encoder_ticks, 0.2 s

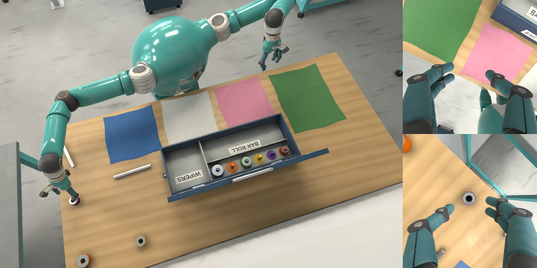R joints 138 141 -100 85 -101 88 -51, 260 -777 102, 11 -32 -94, -93 -37 1, 58, tips 0 -38 145, 12 37 147, -12 37 147. L joints 123 95 -51 125 -65 106 -25, 400 268 214, 19 1 -98, 0 -100 -1, 58, tips 0 38 145, 12 -37 147, -12 -37 147. Torso joints 344. Base. Camera 783 -454 1180, -31 24 -92, 65 76 -2
3617,3653,915,3011,898,3048,1463,58,0,-38,145,12,37,147,-12,37,147,3448,3124,1469,3466,1307,3257,1760,58,0,38,145,12,-37,147,-12,-37,147,344,0,0,2048

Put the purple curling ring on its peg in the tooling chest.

3619,3649,868,3001,903,3003,1466,58,0,-38,145,12,37,147,-12,37,147,3449,3123,1469,3466,1307,3258,1760,57,0,38,145,12,-37,146,-12,-36,147,344,0,0,2048
